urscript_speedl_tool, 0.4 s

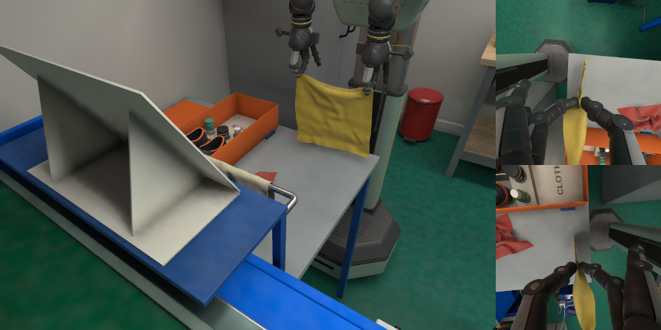R 150 437 1054, 3 100 4, 59 -4 80, 0, tips 0 -11 143, 23 84 143, 0 7 145, -23 87 141. L 338 446 923, 2 100 5, -58 5 -81, 0, tips 0 11 143, 23 -79 145, 0 -6 144, -23 -84 143. Base. Camera 711, -3 61 79, 100 5 0

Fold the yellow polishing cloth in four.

speedl(in_tool([0.000, 0.000, 0.000, 0.00, 0.00, 0.00]), a=5) # right
rq_move(255) # right
set_thumb([0.000, 0.000, 0.000]) # right
set_index([0.000, 0.000, 0.000]) # right
set_middle([0.000, -0.004, -0.002]) # right
set_ring([0.000, 0.000, 0.000]) # right
speedl(in_tool([0.000, 0.000, 0.000, 0.00, 0.00, 0.00]), a=5) # left
rq_move(255) # left
set_thumb([0.000, 0.000, 0.000]) # left
set_index([0.000, 0.000, 0.000]) # left
set_middle([0.000, 0.000, 0.000]) # left
set_ring([0.000, 0.000, 0.000]) # left
set_base([0.000, 0.000, 0.000])
